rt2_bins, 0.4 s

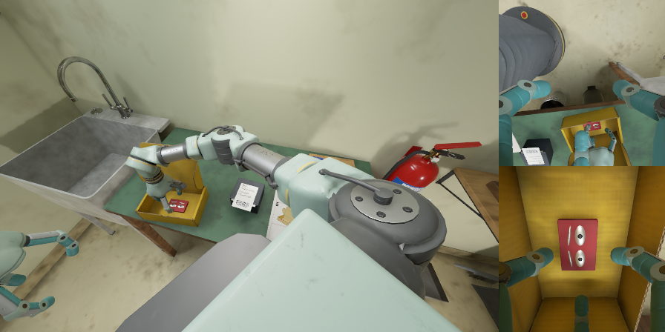R 573 -55 60, 0 1 -100, -17 99 1, 74, tips 0 -45 146, 39 22 146, -39 22 147. L 388 195 302, 0 0 -100, 57 82 0, 80, tips 0 48 147, 41 -24 146, -41 -24 147. Base. Head -42 49. Camera 86 -51 691, 49 -44 -75, -67 -75 0

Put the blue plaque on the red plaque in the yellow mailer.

0 59 136 155 128 128 128 121 128 128 128 128 128 128 128 128 128 128 128 128 128 128 128 111 128 128 128 128 128 128 128 128 128 128 128 128 128 128
